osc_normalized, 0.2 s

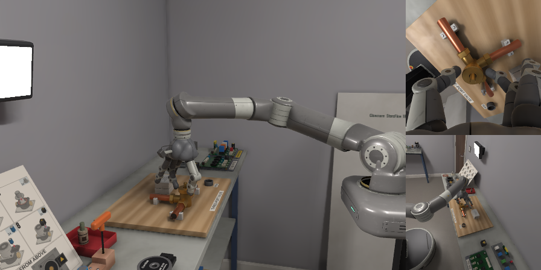R 695 -35 957, 0 0 -100, 79 -61 0, 55, tips 0 -40 175, 30 109 169, 0 38 177, -30 108 170. Base. Camera 443 1036 1379, 16 -96 -21, -99 -16 -1

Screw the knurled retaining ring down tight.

[-0.023, -0.025, 0.002, 0.003, 0.011, 0.036, 0.18, 0.000, 0.025, 0.000, 0.000, 0.026, -0.020, 0.000, -0.024, 0.002, 0.000, 0.035, -0.028, 0.000, 0.000, 0.000]
